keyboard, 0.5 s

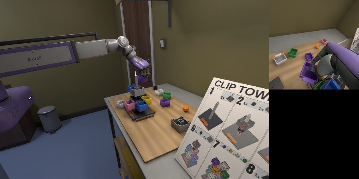R 46 204 774, 9 96 26, 82 7 -56, 0, tips 15 42 122, 17 54 121, 6 35 76, -8 28 65, -17 31 57. Base. Camera 395, -3 34 94, 100 10 0

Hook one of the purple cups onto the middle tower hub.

> a2 r12 s124 k1 e26 middle 1 -1 -3 ring 0 0 -1
